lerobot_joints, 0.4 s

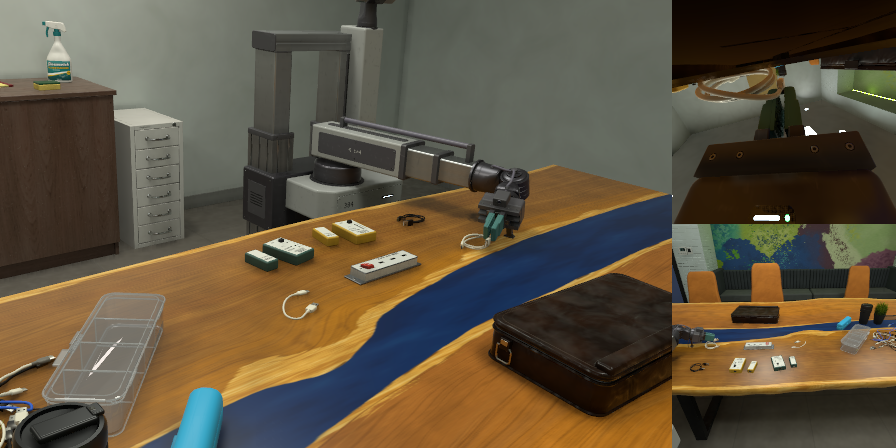R joints -9 76 76 -67 -80 -94, 652 -78 47, 31 -87 -38, 94 34 0, 6. Torso joints 406. Base. Camera 1457 -1308 545, -69 64 -33, 67 74 6
{"j1.pos": -8.5, "j2.pos": 75.6, "j3.pos": 75.6, "j4.pos": -67.5, "j5.pos": -79.8, "j6.pos": -94.4, "grip.pos": 7, "t1.pos": 406.0, "forward.pos": 0.0, "left.pos": 0.0, "turn_left.pos": 0.0}

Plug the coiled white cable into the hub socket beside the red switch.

{"j1.pos": -8.6, "j2.pos": 75.5, "j3.pos": 75.5, "j4.pos": -68.5, "j5.pos": -79.9, "j6.pos": -94.1, "grip.pos": 0, "t1.pos": 454.5, "forward.pos": 0.0, "left.pos": -0.1, "turn_left.pos": 0.0}
